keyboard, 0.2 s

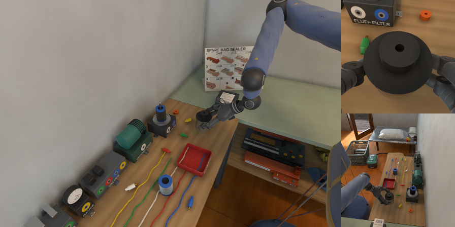R 153 643 700, -66 68 32, 44 0 90, 76, tips 0 -51 176, 15 47 178, -15 47 178. Camera 725, -3 64 76, 100 5 0

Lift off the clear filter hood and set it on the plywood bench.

> f12 x15
